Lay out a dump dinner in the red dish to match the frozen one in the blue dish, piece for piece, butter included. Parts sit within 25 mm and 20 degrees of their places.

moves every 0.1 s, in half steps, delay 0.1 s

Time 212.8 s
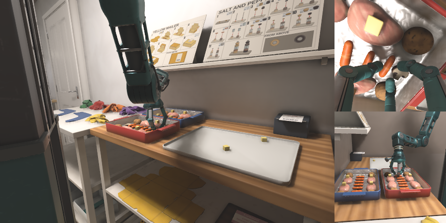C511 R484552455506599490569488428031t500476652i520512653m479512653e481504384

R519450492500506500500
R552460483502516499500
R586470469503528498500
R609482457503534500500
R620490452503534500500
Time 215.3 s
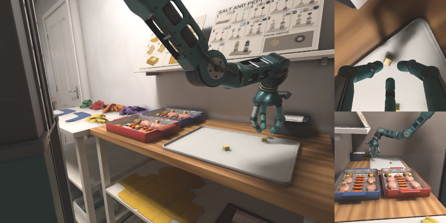C511 R592550409500600500469500405031t500476652i520512653m479512653e525493368

R502524503500504500500
R505548507
R503550505500502500500
R501536502
R500520500
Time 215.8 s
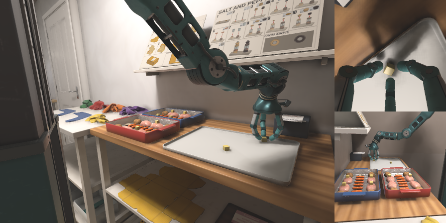C511 R592558410500600500467500406031t500476652i520512653m479512653e526492369

hold
hold
Rt500503500i497498500m503498500
Rt500505500i495497500m505497500
R500502500t500505500
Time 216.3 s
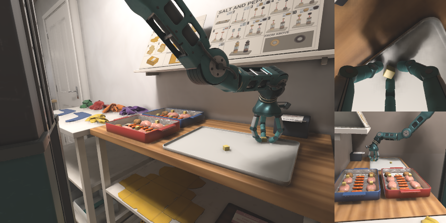C511 R593560410500600500467500406028t500478652i519511653m481511653e526492369

Rt500505500i495497500m505497500
Rt500505500i495497500m505497500
Rt500501499i498499499m502499499
Rt500504498i494497497m506497497
Ri494496496m506497496
